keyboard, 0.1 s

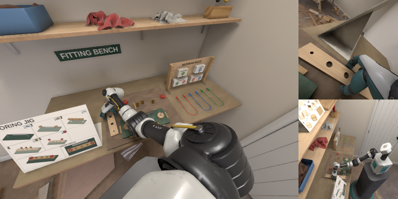R -309 663 447, 0 100 -1, -91 -1 -42, 63, tips 15 7 125, 24 86 126, 6 84 126, -10 40 66, -21 39 59. Base. Head -42 46. Camera 699, 0 72 69, 100 0 0

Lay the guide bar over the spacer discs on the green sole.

> f2 x7 thumb 0 1 0 index 0 -2 0 middle 0 -2 0
